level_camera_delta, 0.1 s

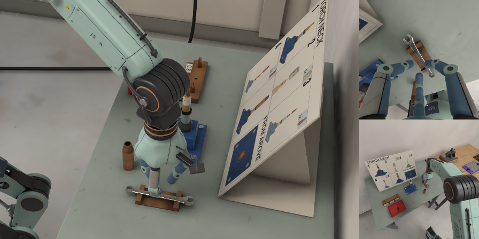R -7 855 738, 1 100 5, -96 2 -29, 27, tips 0 -22 147, 19 11 147, -19 11 146. Camera 907, 2 68 73, 100 -4 0

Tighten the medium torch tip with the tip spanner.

R501514499499499499499i500500499m500500500
